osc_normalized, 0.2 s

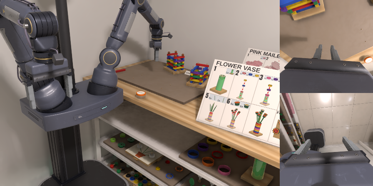R 428 -318 1089, 0 0 -100, 0 -100 0, 110. L 30 606 954, 1 0 -100, 77 -64 1, 28. Base. Camera 1147 -650 1426, -65 65 -39, 70 71 0

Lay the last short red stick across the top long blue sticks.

[0.000, 0.000, 0.000, 0.000, 0.000, 0.000, -1.00, -0.263, -0.124, -0.065, 0.005, -0.003, 0.150, 0.49, 0.000, 0.000, 0.000]
